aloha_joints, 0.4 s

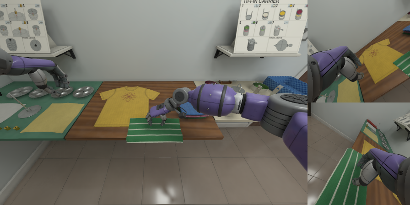R joints 102 33 -97 87 105 -43 -43, 507 -13 868, 1 2 -100, 9 100 2, 44, tips 15 17 124, 21 76 126, 4 76 125, -13 77 122. L joints 89 86 -43 124 76 -71 34, 468 330 1124, 14 -1 -99, -99 8 -14, 24, tips 15 -27 124, 21 -66 125, 4 -66 125, -13 -67 122. Torso joints 442. Base. Head 0 42. Camera 166 0 1332, 74 0 -67, 0 -100 0
[1.547, 1.500, -0.750, 2.159, 1.318, -1.231, 0.601, 0.25, 0.015, -0.027, 0.124, 0.021, -0.066, 0.125, 0.004, -0.066, 0.125, -0.013, -0.067, 0.122, 1.773, 0.571, -1.694, 1.512, 1.826, -0.756, -0.743, 0.45, 0.015, 0.017, 0.124, 0.021, 0.076, 0.126, 0.004, 0.076, 0.125, -0.013, 0.077, 0.122, 0.442, 0.000, 0.000, 0.000, 0.002, 0.734]

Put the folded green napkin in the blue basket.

[1.547, 1.500, -0.750, 2.159, 1.319, -1.230, 0.601, 0.25, 0.015, -0.027, 0.124, 0.021, -0.066, 0.125, 0.004, -0.066, 0.125, -0.013, -0.067, 0.122, 1.688, 0.489, -1.665, 1.374, 1.864, -0.808, -0.926, 0.45, 0.015, 0.018, 0.124, 0.021, 0.076, 0.126, 0.004, 0.076, 0.125, -0.013, 0.077, 0.122, 0.442, 0.000, 0.000, 0.000, 0.001, 0.734]
